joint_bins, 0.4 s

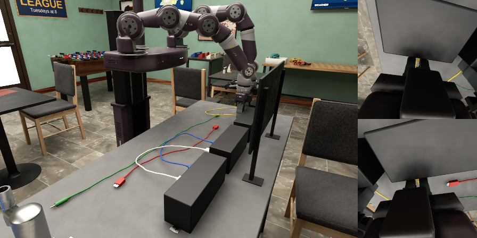R joints -36 78 10 54 1 40 35, 472 110 47, -2 0 -100, 0 -100 0, 14. L joints 9 67 8 90 1 16 -9, 469 250 47, 0 -1 -100, 0 -100 1, 14. Torso joints 878. Base. Camera 729 -922 439, -47 80 -38, 86 51 1

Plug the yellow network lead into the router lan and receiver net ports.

131 138 122 116 128 137 125 0 127 133 124 119 127 136 129 0 128 128 128 128
